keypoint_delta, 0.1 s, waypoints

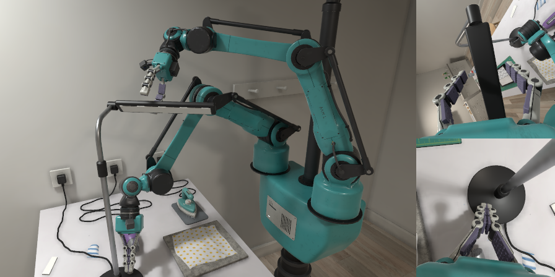R -259 726 778, 2 89 -46, -100 -1 -5, 0. L -178 211 896, -26 67 -69, 9 73 68, 93. Camera 1523, 0 34 94, 100 0 0

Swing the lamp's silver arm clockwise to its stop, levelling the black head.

R500509497500501502500501502 L492520480500495496500505504
